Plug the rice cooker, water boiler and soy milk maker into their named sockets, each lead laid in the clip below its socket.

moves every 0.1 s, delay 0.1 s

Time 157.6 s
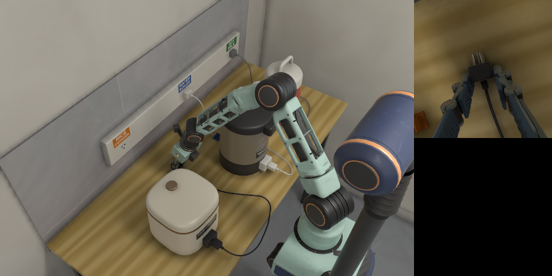C547 R472816504474594523566500575032e547687466

R503478497
R503481497
R502488499
R501494500
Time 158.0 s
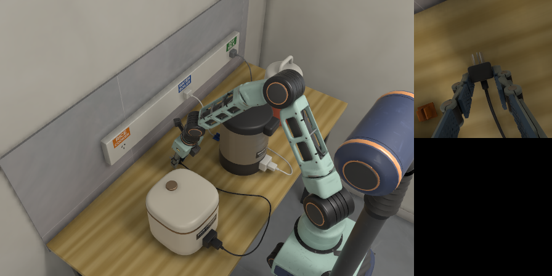C547 R473808503474594523566500575032e552683463

hold
hold
hold
R494493497500499500500
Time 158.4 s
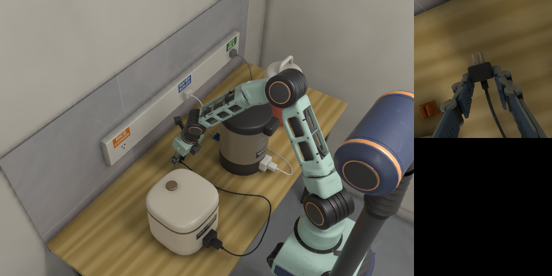C547 R473806503474594522566500575032e553682463

R487486494500498499500
R479479491499497499500
R473476487499496499500e497502501
R468474483
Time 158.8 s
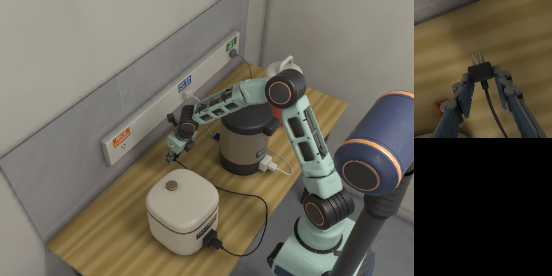C547 R467799500475594521563500577032e552682462

R465475480500497501500
R465476479
R466476480501497501500
R469478481501497501500
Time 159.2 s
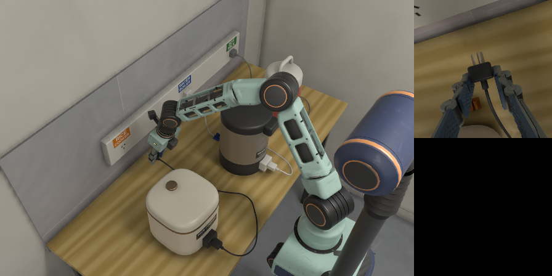C547 R452788492474594520560500580032e548683460

R473481484500498502500
R480486489
R486490492500499501500
R493495496
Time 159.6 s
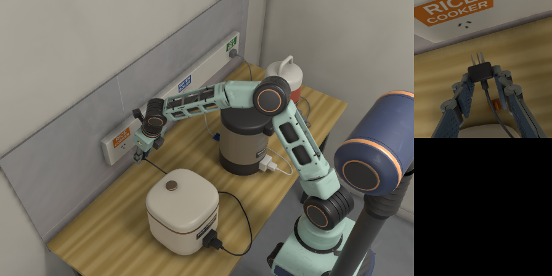C547 R441781486472594520558501581032e543684457

hold
hold
R500500500
R499500500
R494498505
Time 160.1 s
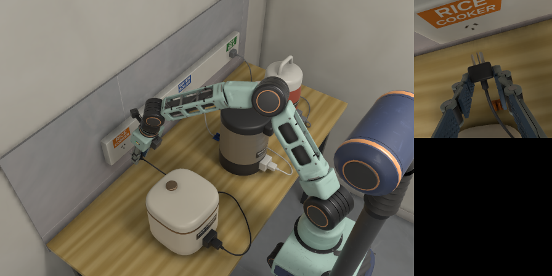C547 R440780485471594520558501582032e542684457

R490497510500500501500
R488497512
R489497511
R490499508
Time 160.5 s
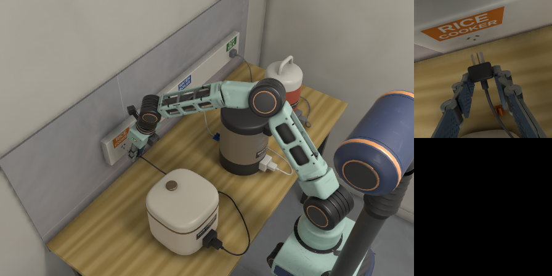C547 R437779488471594519558501582032e540687458

R492501506
R494501505
R494499504
R496500503
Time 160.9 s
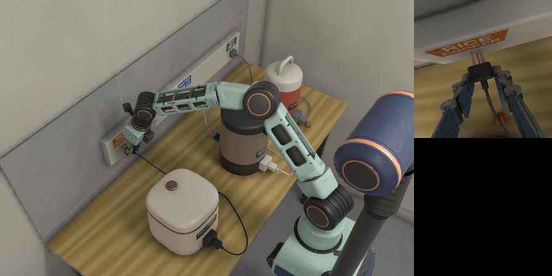C547 R433779491471594519557501582032e537690459

R498500501
hold
hold
R495500504501499501500
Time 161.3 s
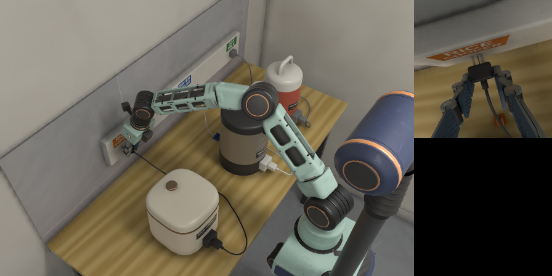C547 R432779492471594519558501582032e536691460

R491500506
R489500508501500502500
R486501509
R486501510501500503500
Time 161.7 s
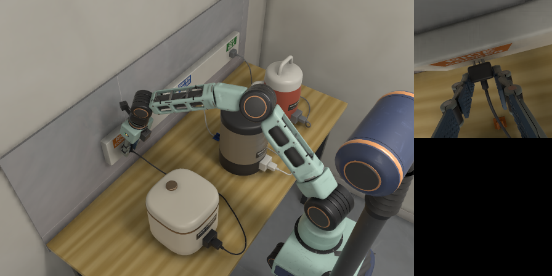C547 R430779493471594520557500582032e534693460

R484501512
R484501511
hold
R488501509
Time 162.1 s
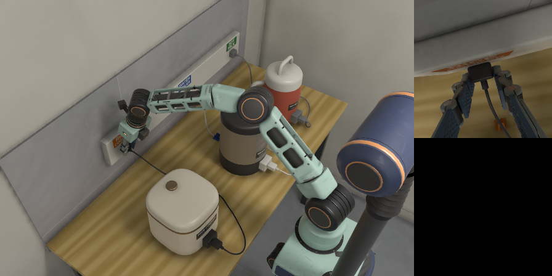C547 R429779494472594519558501582032e532695460

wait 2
R486501510502499505500
R485501511503498505500e500504505
R484501511502499504500
R484501511501500503500
R485501511502500504500
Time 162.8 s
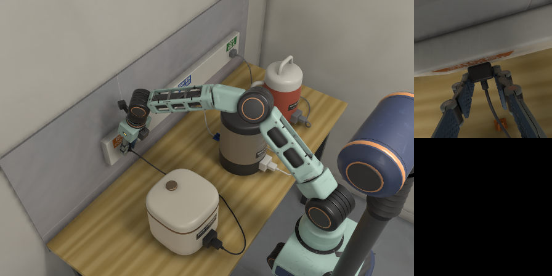C547 R429779494472594519558501582032e532696461

R485501511503499505500
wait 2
R489501508502499504500
R494501504502499503500
R497500501501500501500
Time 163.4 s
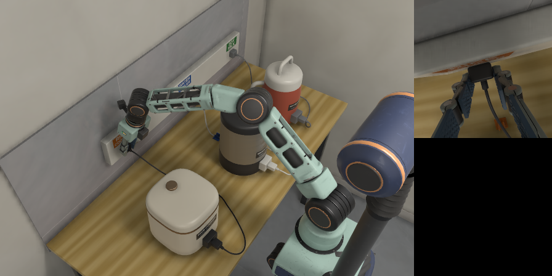C547 R429779494472594519558501582032e532696461

R500500499
R501500499500500500500
hold
hold
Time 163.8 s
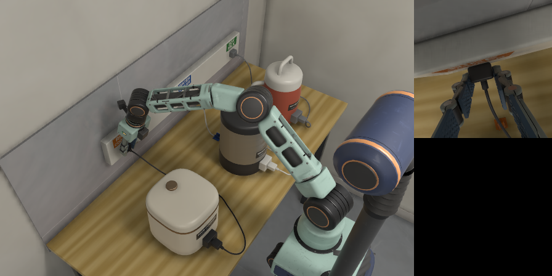C547 R429779494472594519558500582032e533695461

R500500499500500500514
R499500499
hold
R500498500
R503489499
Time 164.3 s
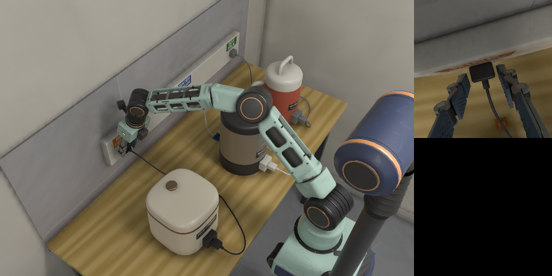C547 R429779493472594519558500582047e532695461

R507479496500500500479
R514475491499498497500
R522479486497497492500
R527493484494495488500
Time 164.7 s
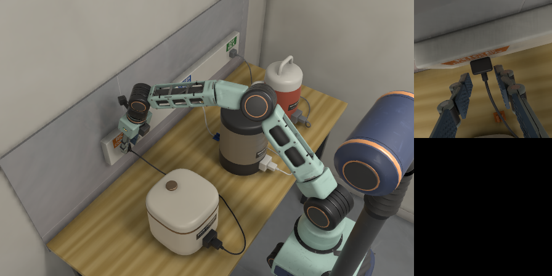C547 R432772492474595518557500582033e535691459

R529508483493494485500
R528519485494494483500
R528522485495494481500
R528523486495494481500
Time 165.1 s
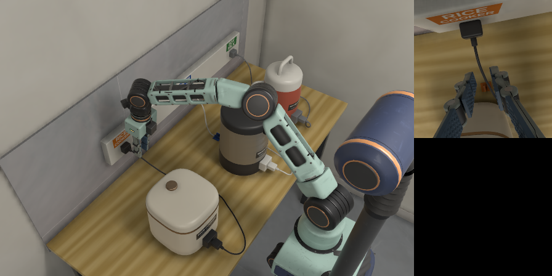C547 R444773485492599509550496587026e535692459

R527522487496495482500e485518504
R526520487497496483500
R523517488497496485500
R518513490498497488500
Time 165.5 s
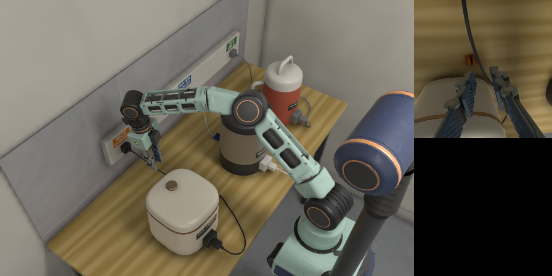C547 R456782479518598504541489591026e529698460

R512509494499498492500
R506504497499499495500
R502501499
hold
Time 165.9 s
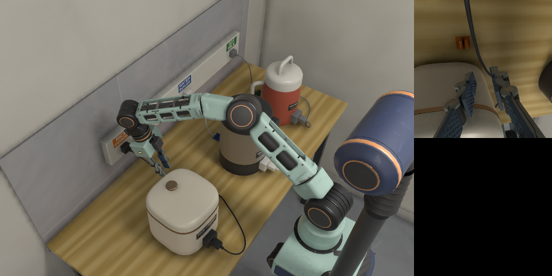C547 R462786476531595503536486592026e525702459

hold
R502508502499499500500
R504515504498498500500
R506519506497498500500
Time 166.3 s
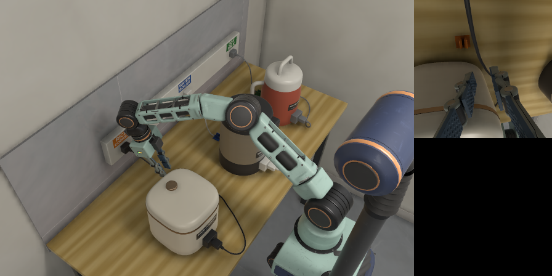C547 R462787476531595502535486593026e525702460

R506520506496498500495
R508518507497497500500
R510516507497496500500
R513512507498496501500
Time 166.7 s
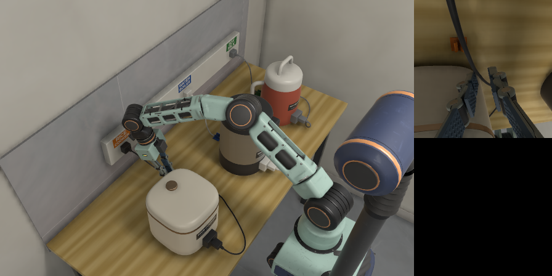C547 R465796479532595499532491594021e526705464

R514509507498496501500
R513507506499496501500
R510506505499497501500
R506503503
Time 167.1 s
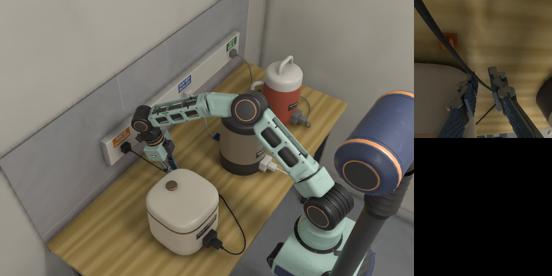C547 R471800482531595498526494596021e530703467

hold
hold
R500500500500500500479
hold
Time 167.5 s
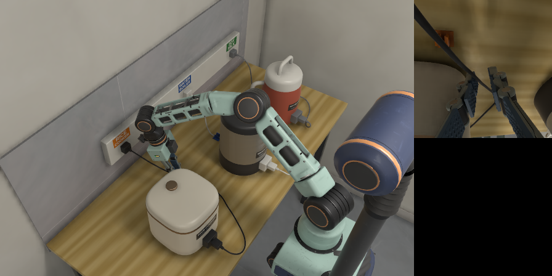C547 R472801483530595498525495597021e532702468

hold
hold
hold
hold
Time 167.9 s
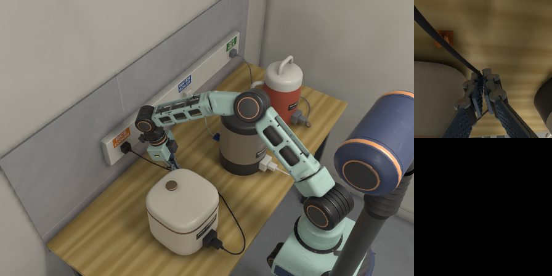C547 R472801483530595498525495597004e532702468

hold
hold
R491503498500501501500
R481507496501501502500
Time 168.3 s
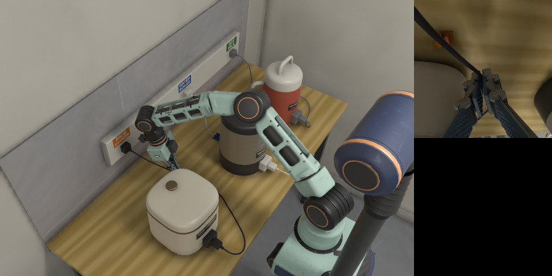C547 R472801483530595498525495597003e532702468

R472510494502501502500
R468511493503502503500
R468511492503502504500
R470510493503502504500
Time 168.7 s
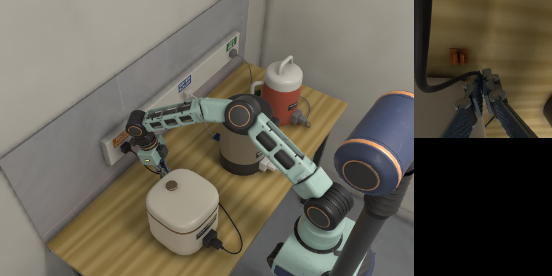C547 R462805480527596499527493596003e524709465

R476508495
R483506496501501502500e491513497
R491503498
hold
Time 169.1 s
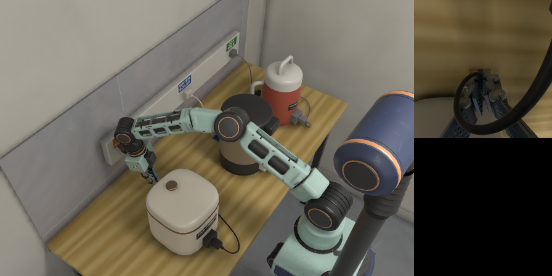C547 R451809478524597501529492595003e518716462

hold
hold
R500501501500503501500
R501501501500506501500
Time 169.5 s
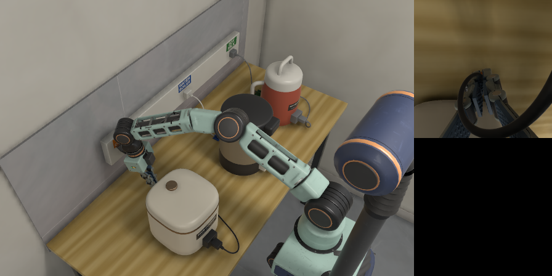C547 R450809477523597501530492595003e518716462

R501501501499509501500
R501502500499511502500
R501503500499512502500
R501502500499512502500
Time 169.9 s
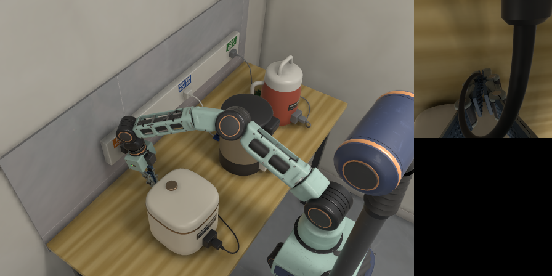C547 R451810478521598497544493590003e519716463

R501501501499512502500
R501502501499512502500
R502502501499512502500
R502502500499511502500
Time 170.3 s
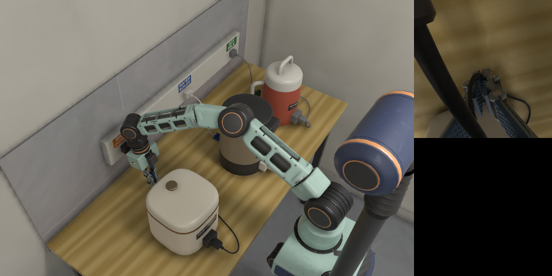C547 R451811478517598493559496580003e521715465

R501501501500508502500
R500502500500506501500
R500501500
R500501500499501500500
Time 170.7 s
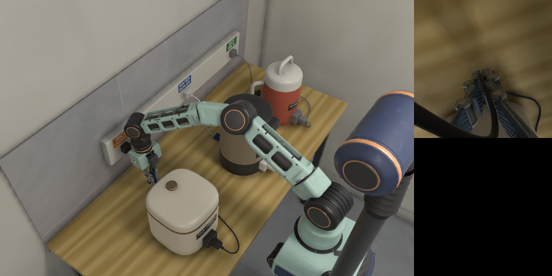C547 R452811478514599491568497573003e523713466

R500500500
hold
hold
R500500500500503500500
R500501500499507500500
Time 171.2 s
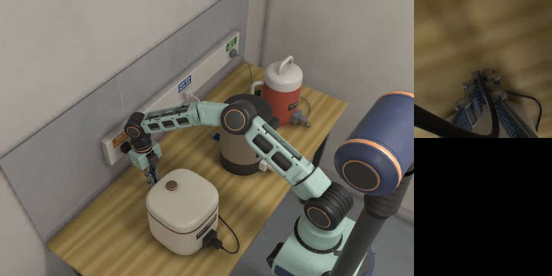C547 R452811478514599490568498573003e523713466

R500501500499509501500
R500501501499511501500
R500501500498512501500
R500502500498511501500
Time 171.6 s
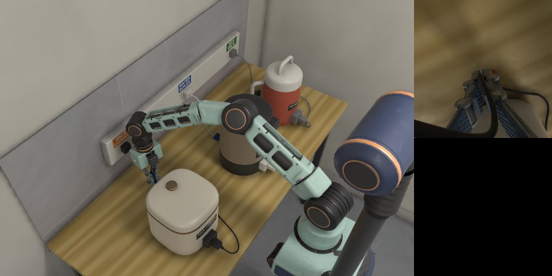C547 R452811478512599488577499563003e524712467

R499503500499510501500
R499505501500508501500
R501510501501504499500
R503513503501501497500e496510502
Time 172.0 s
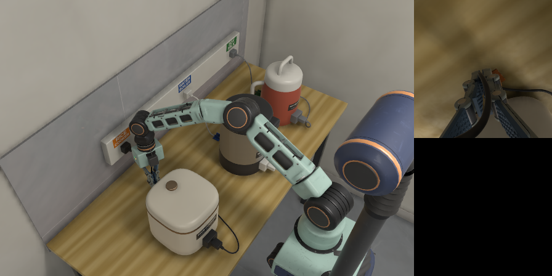C547 R451813478508598485586501551003e525712468

R502513502e496510502
R501511501501500499500e497507501
R498507501501497500500
R496502503500495500500
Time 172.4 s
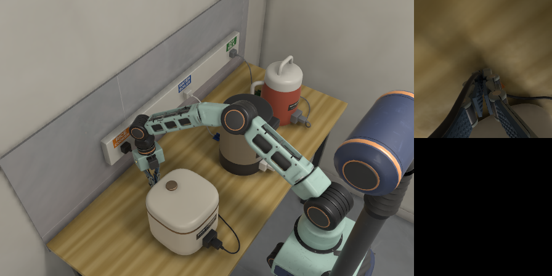C547 R452818479511598486586497550003e524715468

R495500503500495500500
R496500502500495500500
R499500500500495500500
R503501498500494500500
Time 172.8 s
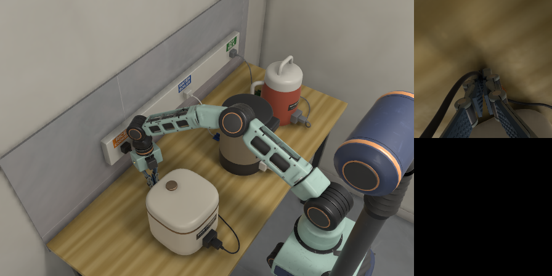C547 R451818480512598487582497557003e522718468

R504500497500494499500
R504500496500496499500
R502501497500498500500
hold
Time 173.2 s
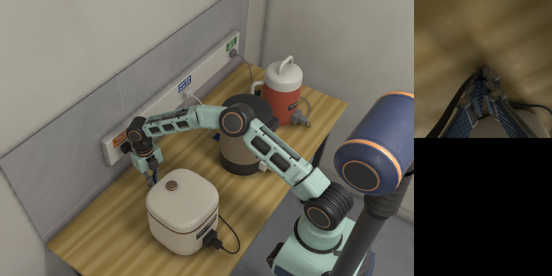C547 R452818479514598488578497563003e522717468

hold
R497499500499499501500
R494497499498499503500
R494493500
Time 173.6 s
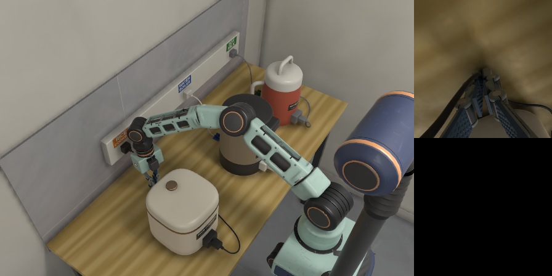C547 R452818479513598488577498564003e523717468

R497490501499500501527
R498492501
hold
R500500500
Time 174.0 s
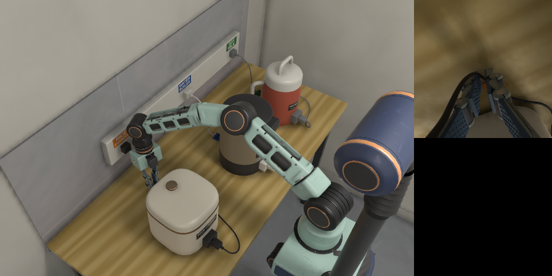C547 R450815479510598486577501564016e523716468

hold
hold
R500498500
R500490500
